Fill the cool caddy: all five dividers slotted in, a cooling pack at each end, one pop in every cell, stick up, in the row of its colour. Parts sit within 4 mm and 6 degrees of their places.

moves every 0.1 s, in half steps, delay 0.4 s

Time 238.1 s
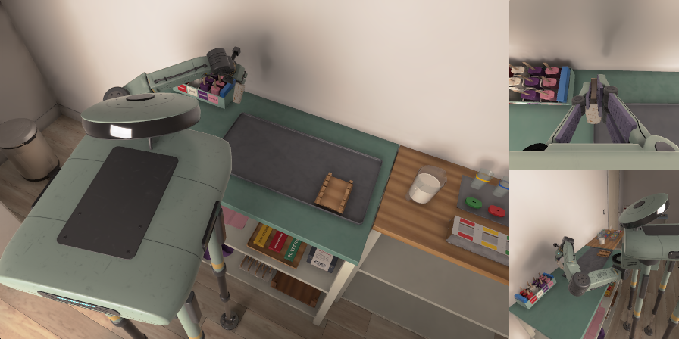C552 R487728543530572563590500457009e389708477

R395464557528500486500
R397466555528498486500e465566458
R397480555528498488500e470568460
R403500551526500488500e480574466
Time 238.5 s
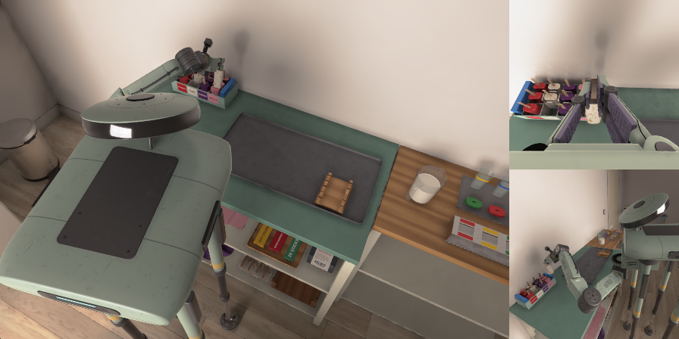C552 R461719557536552577590500457009e371724463

R430536537518500490500e488580472
R458566523512500494500e494574476
R484574510
R494562502
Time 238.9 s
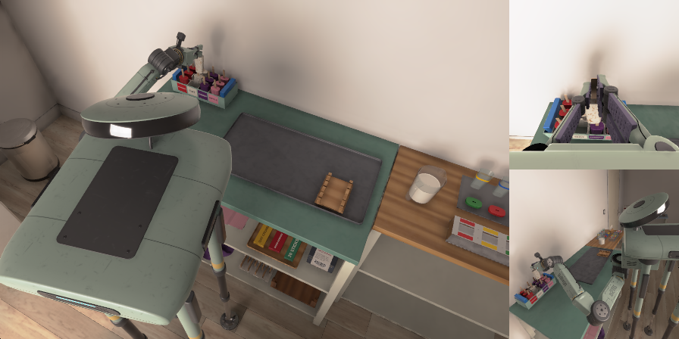C552 R439715568540532586591500458009e365739454

R502540498
R502526500
R500512500
hold
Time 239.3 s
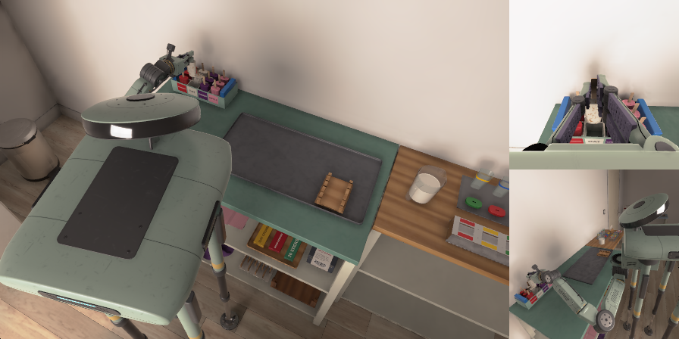C552 R433727572541526587590500457009e364750451

hold
hold
R500510500
R500522500
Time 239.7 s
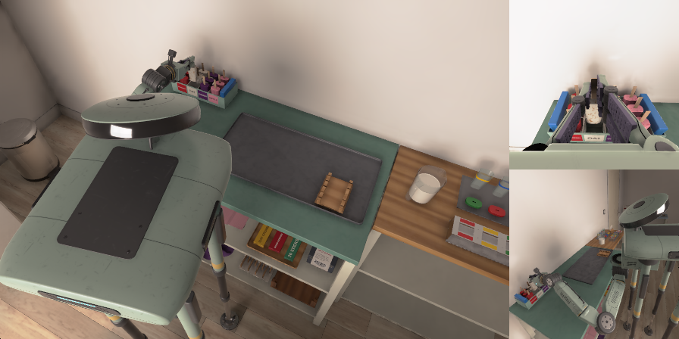C552 R434732571541526587591500458009e364755449

R500538498500498498500
R500550498
R502558498e494516478
R500558500e486486476
R498546500e484474480
